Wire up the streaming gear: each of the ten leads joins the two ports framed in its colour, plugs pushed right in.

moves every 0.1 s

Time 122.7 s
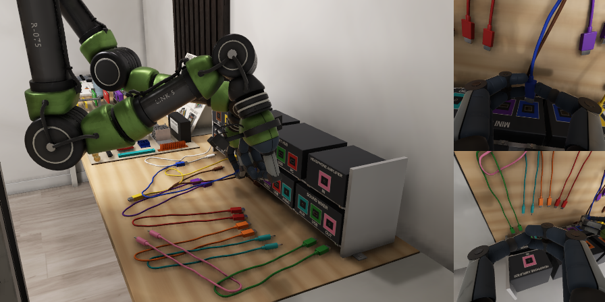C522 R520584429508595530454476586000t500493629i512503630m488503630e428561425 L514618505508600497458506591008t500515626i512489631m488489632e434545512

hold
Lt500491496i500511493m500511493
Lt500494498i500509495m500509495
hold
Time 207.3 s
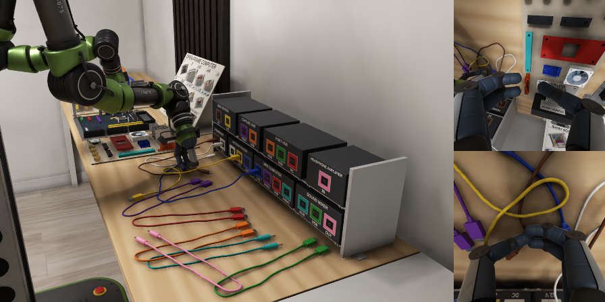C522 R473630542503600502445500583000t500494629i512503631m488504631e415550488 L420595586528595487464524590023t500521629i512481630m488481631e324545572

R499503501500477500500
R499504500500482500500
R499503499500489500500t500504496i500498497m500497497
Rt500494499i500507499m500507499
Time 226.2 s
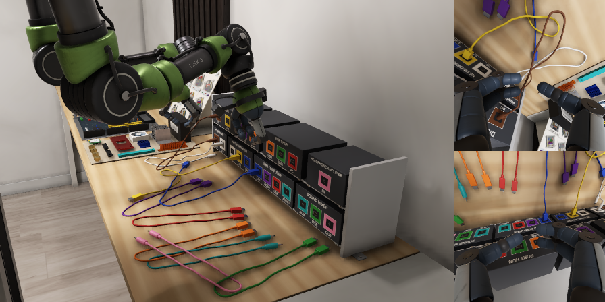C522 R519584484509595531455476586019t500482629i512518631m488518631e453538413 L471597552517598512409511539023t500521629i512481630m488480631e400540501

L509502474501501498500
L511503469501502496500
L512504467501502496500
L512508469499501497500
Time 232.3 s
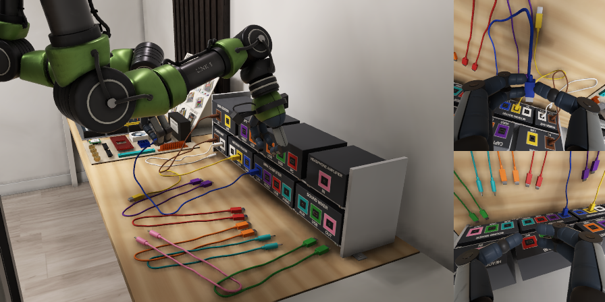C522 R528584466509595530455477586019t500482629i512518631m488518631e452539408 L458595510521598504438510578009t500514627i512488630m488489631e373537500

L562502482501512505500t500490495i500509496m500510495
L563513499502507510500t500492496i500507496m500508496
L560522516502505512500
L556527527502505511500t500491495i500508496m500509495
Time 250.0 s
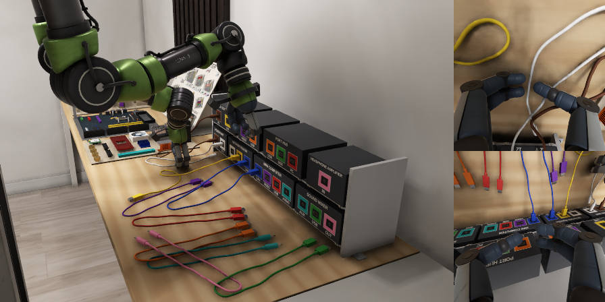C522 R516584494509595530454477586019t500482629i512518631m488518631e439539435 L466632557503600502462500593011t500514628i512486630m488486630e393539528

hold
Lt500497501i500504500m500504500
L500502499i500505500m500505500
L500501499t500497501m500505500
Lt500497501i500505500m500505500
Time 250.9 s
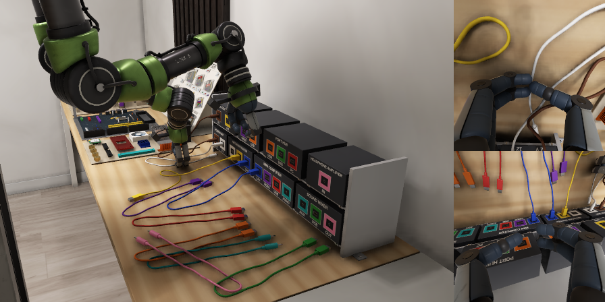C522 R516584494509595530454477586019t500482629i512518631m488518631e439539435 L466632557503600501462500593000t500508629i512495631m488496631e393539528

Lt500496501i500505500
Lt500499500i500502499m500502499
Lt500495497i500505497m500505497
Lt500491494i500507495m500508495
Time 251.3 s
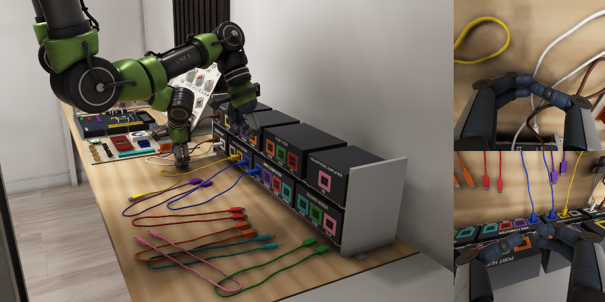C522 R516584494509595530454477586019t500482629i512518631m488518631e439539435 L466632557503600501462500593000t500507629i512497631m488497632e393539528

L498501499t500490493i500508494m500509494
Lt500490494i500508495
hold
hold
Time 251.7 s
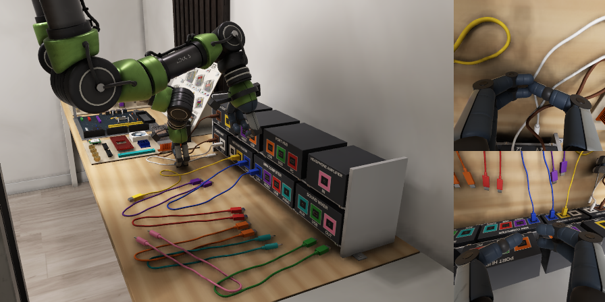C522 R516584494509595530454477586019t500482629i512518631m488518631e439539435 L466632557503600501462500593000t500507629i512497631m488498631e393539528

hold
L493497498
L486494496
L475491493
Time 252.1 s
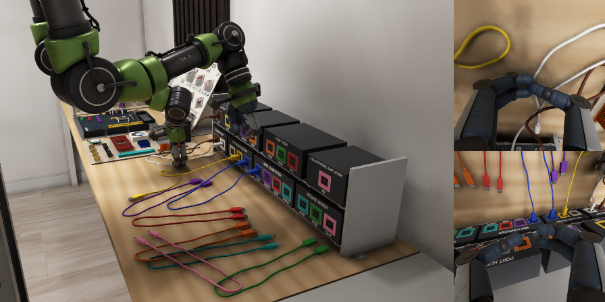C522 R516584494509595530454477586019t500482629i512518631m488518631e439539435 L464631557503600501462500593000t500506629i512497631m488498631e391539527

L466490490
L458491487
L455492485
L454494484
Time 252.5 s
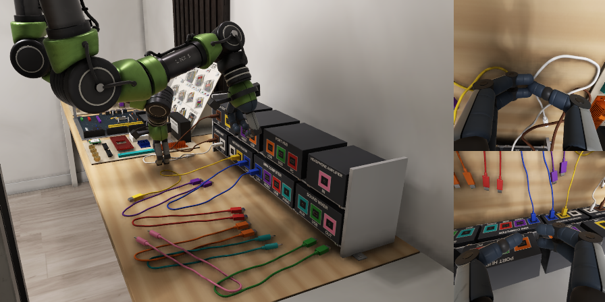C522 R516584494509595530454477586019t500482629i512518631m488518631e439539435 L451628553503600501462500593000t500506629i512497631m488498631e377540525

L454494484500501500500
L455494484500505500500
L457494485500511500500
L463492488500522500500
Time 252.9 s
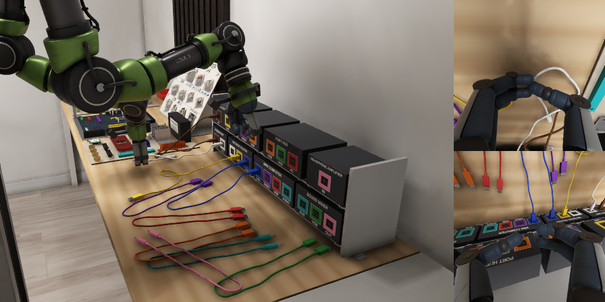C522 R516584494508595530454477586019t500482629i512518631m488518631e439539435 L434626547504600501470500595000t500506629i512497631m488498631e360537524

L470490492500532500500
L476488495500539500500
L480487496500542500500
L481486497500543500500
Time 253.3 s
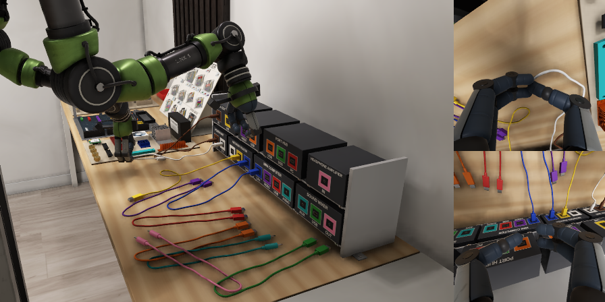C522 R516584494509595530454477586019t500482629i512518631m488518631e439539435 L426622545503600499515500599000t500506629i512497631m488498631e345532524

L482487498500543500500
L481496500500539500500
L482509501500533500500
L487520503501521499500
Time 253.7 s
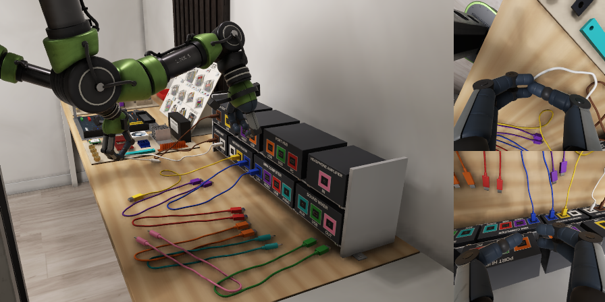C522 R516584494509595530454477586019t500482629i512518631m488518631e439539435 L420622545502600498556501583000t500506629i512497631m488498631e334527518

L492526503501511499500
L496524503
L498519502
L499511501
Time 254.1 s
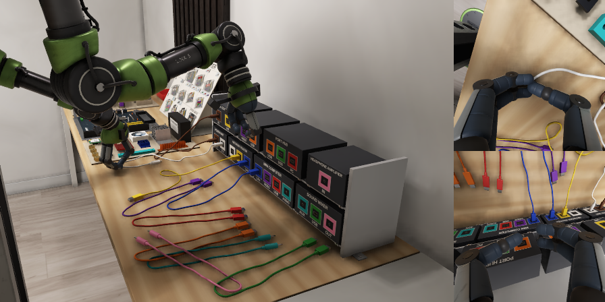C522 R516584494509595530454477586019t500482629i512518631m488518631e439539435 L419630546502600498561500579000t500506629i512497631m488498631e336527513

hold
hold
hold
hold
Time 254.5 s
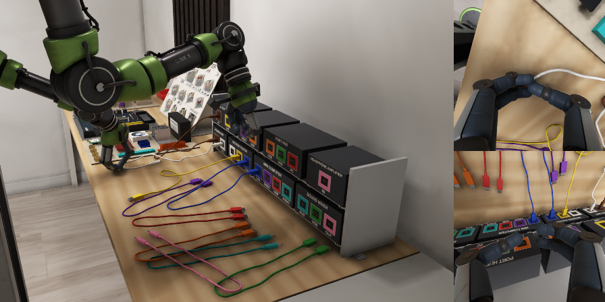C522 R516584494509595530454477586019t500482629i512518631m488518631e439539435 L419630546503600498561500579000t500506629i512497631m488498631e337528513

Lt500493495i500506496m500506496
L500497500t500499498i500499498m500499498
L499488500t500507500i500490499m500490499
L500478500500498500500t500503501i500494500m500494500
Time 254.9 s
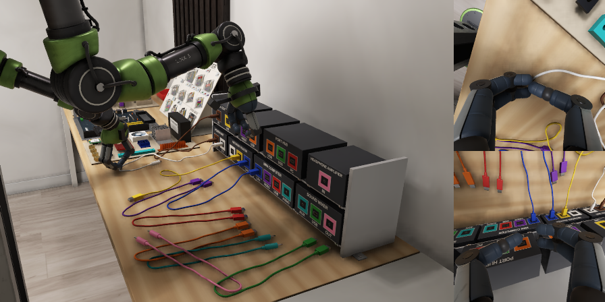C522 R516584494509595530454477586019t500482629i512518631m488518631e439539435 L419628546502600498561500580000t500509628i512493629m488494629e337527513

L502468501500489499500t500511502i500488501m500487501
L506464503499479499500t500510501i500490501m500489501
L515470507499470499500
L523479512499465499500
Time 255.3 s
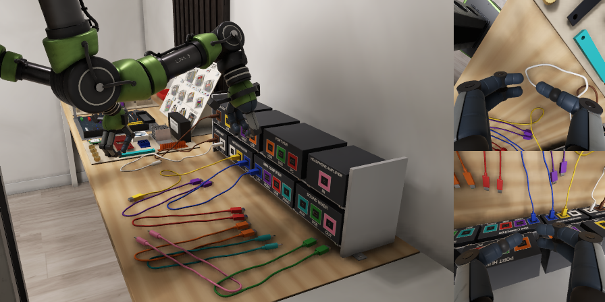C522 R516584494509595530454477586019t500482629i512518631m488518631e439539435 L421618547504600498544500590018t500518629i512483630m488483631e334526515

L530488514500463499500i500498500
L532492515500462500500
L532495515500462500500
L532496516500463500500
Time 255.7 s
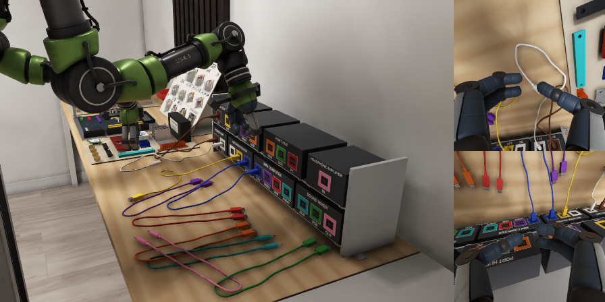C522 R516584494509595530454477586019t500482629i512518631m488518631e439539435 L433615553506600500495501600021t500520629i512481631m488481631e347533519

L530496516500466499500
L529497515501470499500
L525497513501476500500
L522498511501483500500
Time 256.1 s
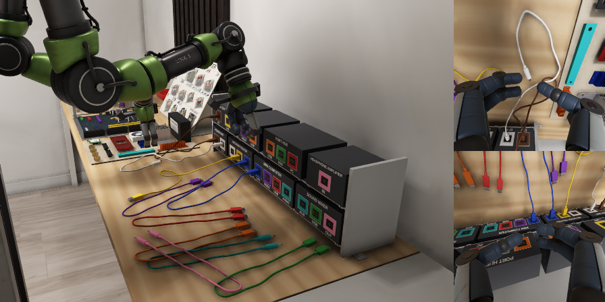C522 R516584494509595530454477586019t500482629i512518631m488518631e439539435 L443614558506600502461500592021t500520629i512481631m488481631e363538521

L514498507500490500500
hold
hold
hold
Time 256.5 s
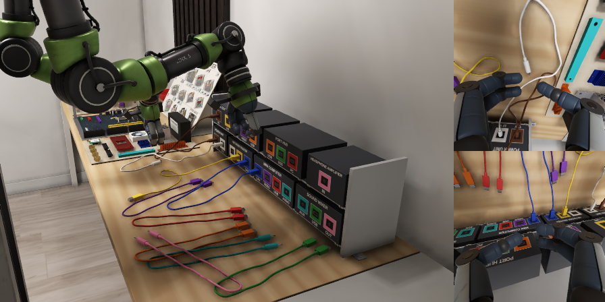C522 R516584494509595530454477586019t500482629i512518631m488518631e439539435 L445614560506600503456500590021t500520629i512481631m488481631e368539522

hold
hold
L500500499
hold
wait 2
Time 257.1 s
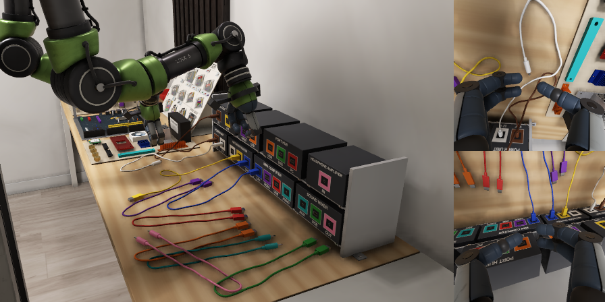C522 R516584494509595530454477586019t500482629i512518631m488518631e439539435 L445614560506600503456500590021t500520629i512481631m488481631e368539522

L499504497500497500500t500504500i500496500m500496500
L499510496500492500500t500505500i500495500m500495500
L500518495500485501500
L500524495500479501500
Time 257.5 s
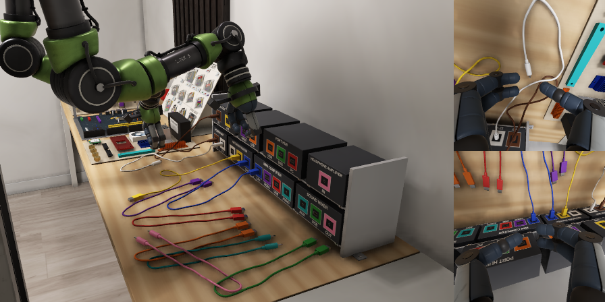C522 R516584494509595530454477586019t500482629i512518631m488518631e439539435 L445617559506600503449500586030t500524629i512477631m488477631e370539523

L500527496500478501500
L499529497500481501500
L499527498500488500500
L500523499
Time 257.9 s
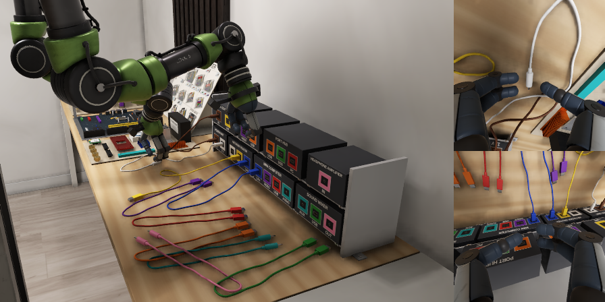C522 R516584494509595530454477586019t500482629i512518631m488518631e439539435 L446627558504600504431499572031t500525629i512477631m488477631e377540525

L499516499
L499511500
L500506499
L501502499
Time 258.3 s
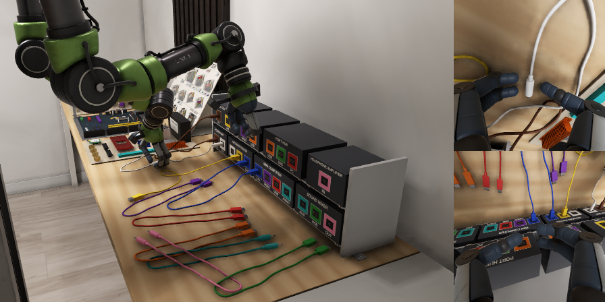C522 R516584494509595530454477586019t500482629i512518631m488518631e439539435 L446632558504600504430500571031t500525629i512477631m488477631e379540525

L502500497
L502500497499500500500
L502500496
L502501497t500496501i500504500m500504500
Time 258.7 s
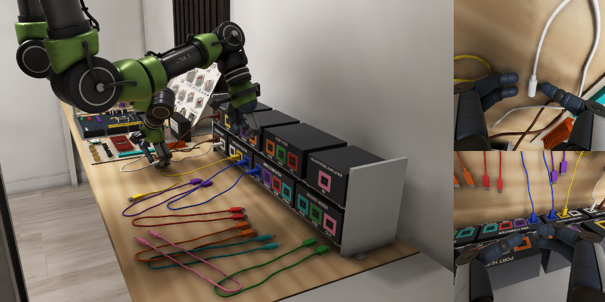C522 R516584494509595530454477586019t500482629i512518631m488518631e439539435 L446632557504600504430500571031t500525629i512477631m488477631e380540525

L500501498500500500500i500505500m500505500
L498501501t500495500
L496502502t500498499i500502499m500502499
L496503503t500494497i500504498m500504498
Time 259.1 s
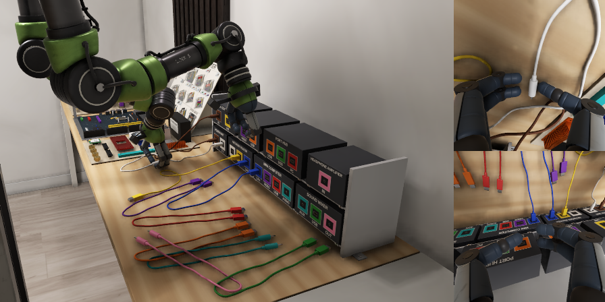C522 R516584494509595530454477586019t500482629i512518631m488518631e439539435 L446632557504600504430500571023t500521629i512481631m488481631e380540525

L496503502t500492496i500507497m500507497
Lt500492496m500507497
Lt500494498m500505499
L499500500t500506504i500495503m500495502
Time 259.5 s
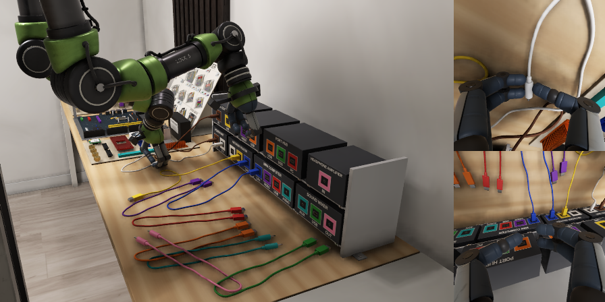C522 R516584494509595530454477586019t500482629i512518631m488518631e439539435 L446633557504600504430500571009t500513625i512487628m488487628e380540525

Lt500509505i500493503m500493503
Lt500510505i500492504
Lt500508504i500493503m500497501
Lt500507504i500495503
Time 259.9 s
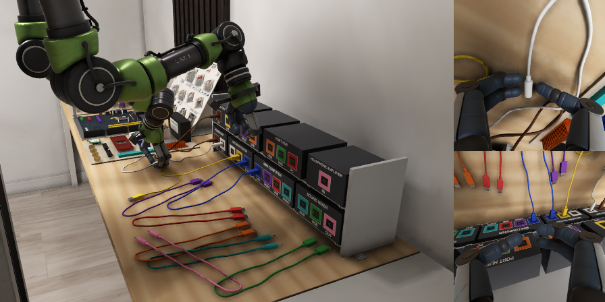C522 R516584494509595530454477586019t500482629i512518631m488518631e439539435 L446632557504600504430500571019t500517628i512482630m488481630e380540525

L499500500t500507504m500501500
Lt500507504
Lt500506504i500497502
hold
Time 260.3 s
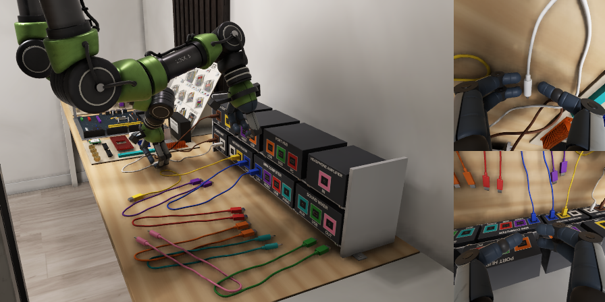C522 R516584494509595530454477586019t500482629i512518631m488518631e439539435 L446631557504600504430500571023t500521630i512479632m488482630e380540525

Lt500504503i500499501
hold
L499500500
L500498500t500503502i500501500
hold
L500500501i500502499
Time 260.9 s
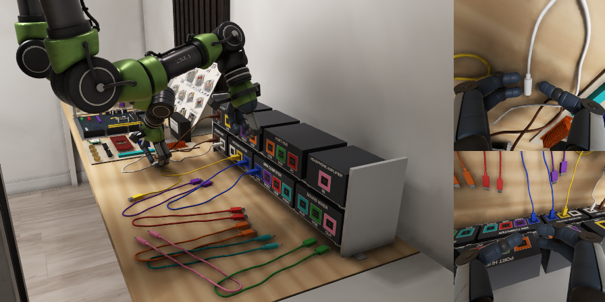C522 R516584494509595530454477586019t500482629i512518631m488518631e439539435 L446631557504600504430500571025t500523631i512480632m488482630e380540525

L500502501t500500501
L500503500t500499500
L500503500i500501499
Lt500499499
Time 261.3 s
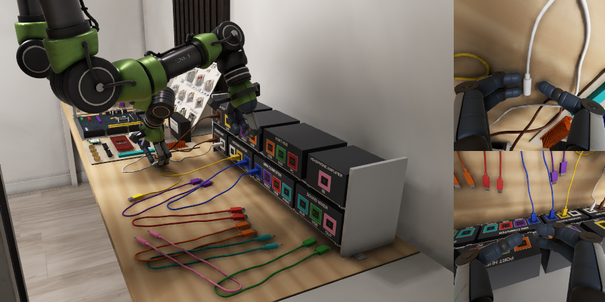C522 R516584494509595530454477586019t500482629i512518631m488518631e439539435 L446631558503600504430500571023t500522631i512481631m488482630e380540525

hold
Lt500499500
Lt500499500
Lt500498500i500502500m500501500
Lt500495500i500505500m500505500
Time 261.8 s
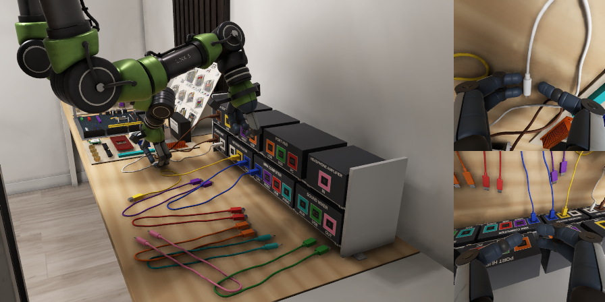C522 R516584494509595530454477586019t500482629i512518631m488518631e439539435 L446632558503600504430500571021t500520629i512482631m488482630e380540525

Lt500495500
Lt500495500i500505500m500505500
Lt500495500i500505500m500505500
Lt500496500i500505500m500505500
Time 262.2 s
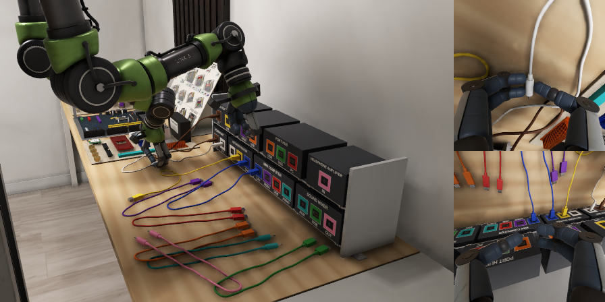C522 R516584494509595530454477586019t500482629i512518631m488518631e439539435 L446632558504600504430500571010t500515629i512487631m488488630e380540525

Lt500496501i500505500m500505500
L499501499t500499500i500501499m500501499
Lt500495497i500504497m500503497
Lt500491493i500507495m500507495
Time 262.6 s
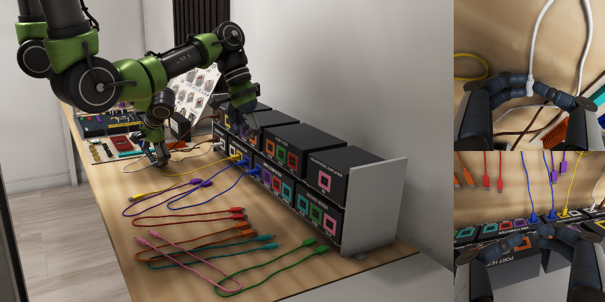C522 R516584494509595530454477586019t500482629i512518631m488518631e439539435 L446632558504600504430500571007t500513629i512489631m488489630e380540525

Lt500489493i500509495m500508495
L499501500t500491494i500508496
L499501500t500494498i500506498m500505498
Lt500494497i500506497
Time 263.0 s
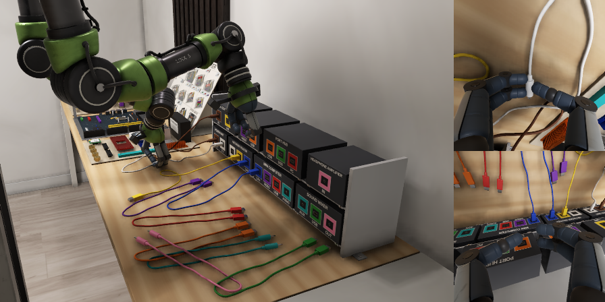C522 R516584494509595530454477586019t500482629i512518631m488518631e439539435 L446632558504600504430500571005t500512628i512489630m488490630e380540525

Lt500493496i500507496m500507497
L499502500t500491495i500508496m500508496
Li500509496
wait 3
L500496500
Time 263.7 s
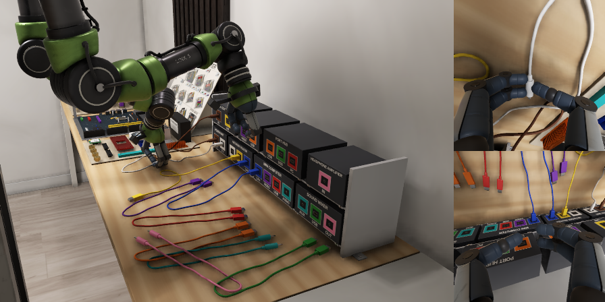C522 R516584494509595530454477586019t500482629i512518631m488518631e439539435 L446632558504600504430500571005t500512627i512489630m488490630e380540525

L500490499501500498500
L502479497506501493500
L505471494512501488500t500494497i500506496m500505497
L511464489515503483500i500506497
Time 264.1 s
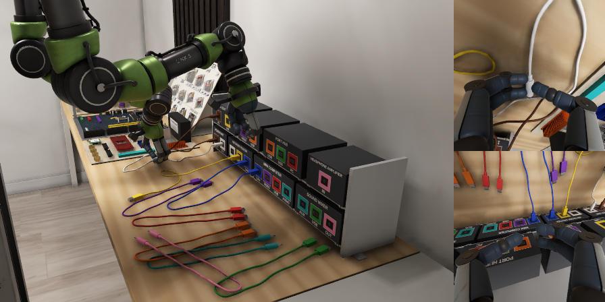C522 R516584494508595530454477586019t500482629i512518631m488518631e439539435 L447627557510599510430500571005t500512628i512490630m488490630e375540525

L518462484515504481500
L527466480510506485500i500506496
L535473479504507491500t500492496i500507496m500506497
L541481478500508496500t500493496
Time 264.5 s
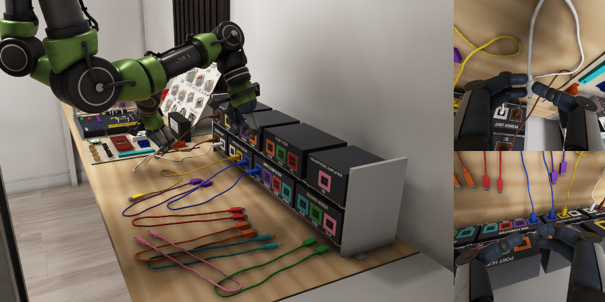C522 R515584494509595530454477586019t500482629i512518631m488518631e439539435 L456615552528593522435502576005t500512628i512490630m488490630e369539526

L543485477498509498500t500494497i500506497m500505498
L543486477497509498500
L541483478497510498500
L534474482497510498500
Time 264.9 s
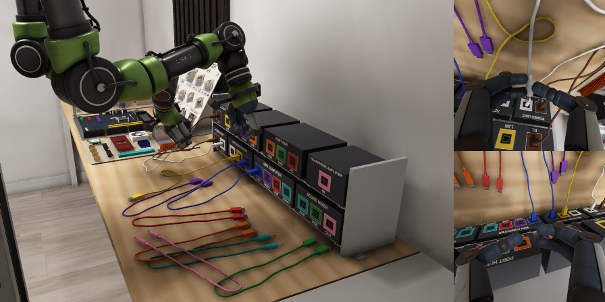C522 R516584494509595530454477586019t500482629i512518631m488518631e439539435 L471610544532593516443506582005t500512628i512490630m488490630e378540526

L527466487497510498500
L527465495497510498500
L533472501496509499500
L538490506494509504500
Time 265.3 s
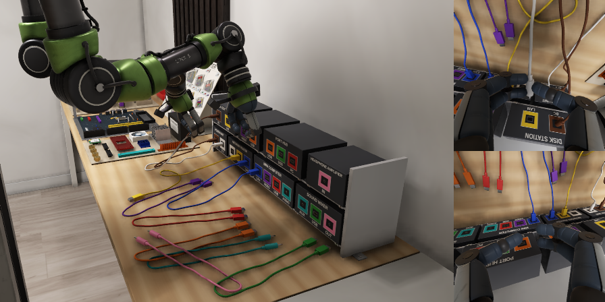C522 R516584494509595530454477586019t500482629i512518631m488518631e439539435 L480600541536593510452509587005t500512628i512490630m488490630e384540526

L538510507492510509500
L529529506492510513500
L518540504491509514500t500492496i500508495m500507496
L511542503492508515500t500491495m500508496
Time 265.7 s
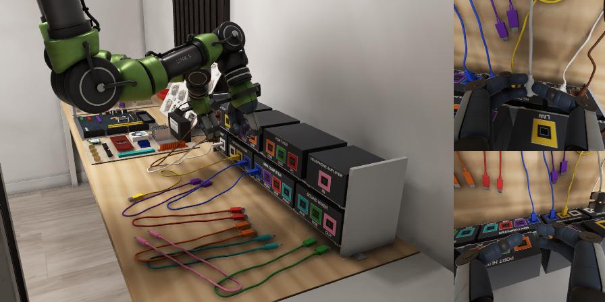C522 R516584494509595530454477586019t500482629i512518631m488518631e439539435 L493606543523597496462513592005t500512628i512490630m488490630e400538526

L510538505493507514500t500490494i500509494m500508495
L512527506495504510500i500509495
L512518506
L509509504t500491495
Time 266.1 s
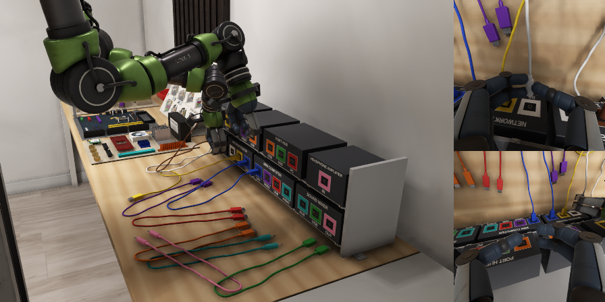C522 R516584494509595530454477586019t500482629i512518631m488518631e439539435 L496617545510599488466515593004t500512628i512490630m488491630e414534528

Lt500492496i500508496m500507496
Lt500494498i500507497m500506497
hold
L499499500
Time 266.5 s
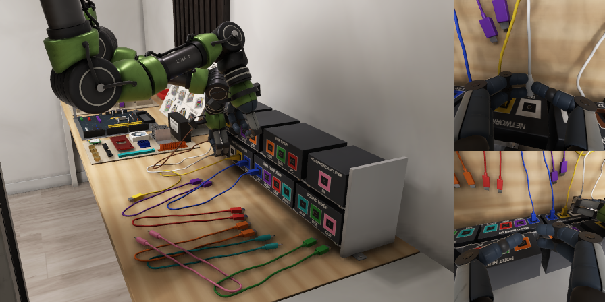C522 R516584494509595530454477586019t500482629i512518631m488518631e439539435 L498619545510599488466515593004t500512628i512490631m488491630e416533529

Lt500494497i500507496
L500499501500501500500
L502499502501502499500
L505499503501502498500
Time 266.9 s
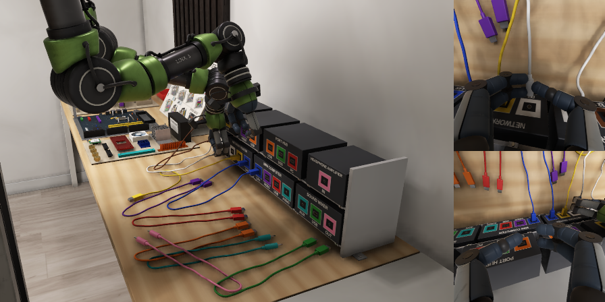C522 R516584494509595530454477586019t500482629i512518631m488518631e439539435 L498618546510599488466515593004t500512628i512490631m488491630e416533529

L507499503501502498500
L508498503501502498500
L507499503
L506499503
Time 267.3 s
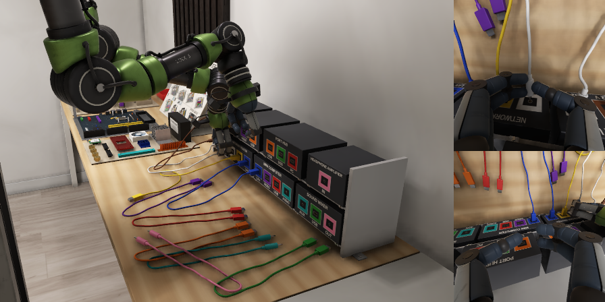C522 R516584494509595530454477586019t500482629i512518631m488518631e439539435 L500618547512599489469514594004t500512628i512490631m488491630e418533529

L505499503
L505499502
L505499502
L504499502
